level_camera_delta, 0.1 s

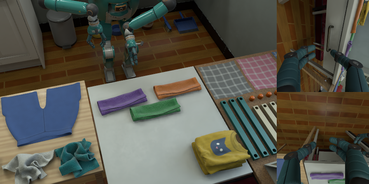R -228 1117 1227, 5 99 -13, 92 1 38, 34, tips 0 -26 145, 12 25 146, -12 25 146. L 9 1236 1200, 22 58 -79, 16 -82 -56, 39, tips 0 29 145, 12 -28 147, -12 -28 147. Base. Camera 1993, 2 79 61, 100 -2 0

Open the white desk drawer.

R505499499498510499499t500500500i500500500m500499500 L504505491493500499499t500501500i500501500m500501500
